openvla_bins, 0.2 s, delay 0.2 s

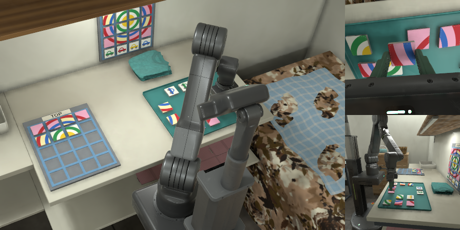R 201 -35 1961, -7 67 73, -88 31 -36, 50. Base. Camera 1473, 7 -67 -74

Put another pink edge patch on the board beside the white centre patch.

91 131 121 128 128 128 109 128 128 128
